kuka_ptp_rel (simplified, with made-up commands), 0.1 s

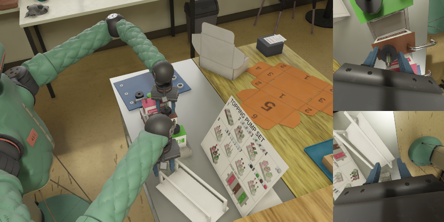R joints 120 61 -108 121 -74 90 -42, 640 -300 201, 0 0 -100, -99 -17 0, 46. L joints 100 37 -92 111 98 -91 -37, 702 63 145, 0 0 -100, -94 35 0, 54. Torso joints 520. Camera 597 -959 1082, 8 73 -68, 99 -16 -6

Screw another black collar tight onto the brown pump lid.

L: PTP_REL {A1 0.44, A2 -0.02, A3 -0.50, A4 -0.01, A5 0.27, A6 0.35, A7 11.64}
